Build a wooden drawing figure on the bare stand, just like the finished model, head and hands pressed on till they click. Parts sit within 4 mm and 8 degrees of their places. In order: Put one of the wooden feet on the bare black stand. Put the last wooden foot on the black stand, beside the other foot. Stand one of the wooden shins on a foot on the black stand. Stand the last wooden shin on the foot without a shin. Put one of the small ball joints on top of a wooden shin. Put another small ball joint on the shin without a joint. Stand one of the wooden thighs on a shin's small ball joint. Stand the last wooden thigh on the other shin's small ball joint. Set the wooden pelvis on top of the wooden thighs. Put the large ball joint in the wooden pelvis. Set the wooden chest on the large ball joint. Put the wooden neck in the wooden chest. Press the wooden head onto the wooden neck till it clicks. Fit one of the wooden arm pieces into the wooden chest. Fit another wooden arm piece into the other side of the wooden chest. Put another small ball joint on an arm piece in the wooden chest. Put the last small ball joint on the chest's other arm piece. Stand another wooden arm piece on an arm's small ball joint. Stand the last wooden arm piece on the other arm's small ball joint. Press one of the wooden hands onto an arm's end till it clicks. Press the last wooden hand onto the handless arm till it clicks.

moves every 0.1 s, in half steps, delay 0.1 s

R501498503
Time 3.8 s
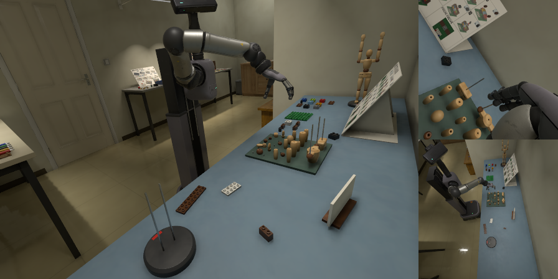C523 R566548448500600500588500452080t513490603i518589604m503590605r489590602e473486449

E510496
E534486
R499500502 E567473
E599460
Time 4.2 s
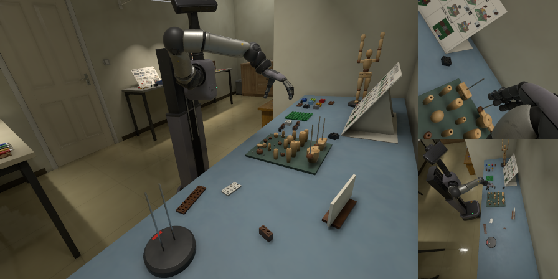C523 R566548448500600500588500452080t513490603i518589604m503590605r489590602e473486449

E620452
E625450
E612455
E584466
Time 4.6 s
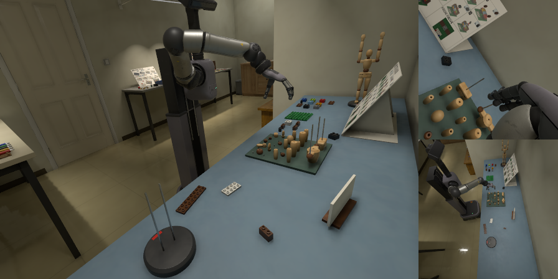C523 R566548448500600500588500452080t513490603i518589604m503590605r489590602e473486449

E549480
hold
hold
hold
